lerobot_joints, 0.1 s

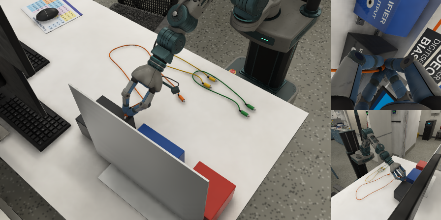R joints -6 11 32 99 -5 -6 13, 850 -9 128, 83 1 -56, 54 -28 79, 7, tips 0 -18 156, 10 0 157, 0 8 157, -16 0 155. Torso joints 539. Camera 1212 537 994, -41 -42 -81, -68 73 -4
{"j1.pos": -5.9, "j2.pos": 11.0, "j3.pos": 31.9, "j4.pos": 98.6, "j5.pos": -5.1, "j6.pos": -6.1, "j7.pos": 13.0, "grip.pos": 4, "thumb_x.pos": 0.0, "thumb_y.pos": -18.2, "thumb_z.pos": 155.9, "index_x.pos": 9.7, "index_y.pos": 0.0, "index_z.pos": 157.4, "middle_x.pos": 0.0, "middle_y.pos": 7.9, "middle_z.pos": 156.7, "ring_x.pos": -16.3, "ring_y.pos": 0.0, "ring_z.pos": 155.4, "t1.pos": 538.9}

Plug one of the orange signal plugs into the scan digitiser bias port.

{"j1.pos": -3.3, "j2.pos": 13.3, "j3.pos": 25.9, "j4.pos": 108.8, "j5.pos": -10.6, "j6.pos": -8.6, "j7.pos": 15.5, "grip.pos": 0, "thumb_x.pos": 0.0, "thumb_y.pos": 0.9, "thumb_z.pos": 145.9, "index_x.pos": -21.3, "index_y.pos": 0.0, "index_z.pos": 134.4, "middle_x.pos": 0.0, "middle_y.pos": -21.1, "middle_z.pos": 134.7, "ring_x.pos": 9.7, "ring_y.pos": -1.0, "ring_z.pos": 139.3, "t1.pos": 538.9}
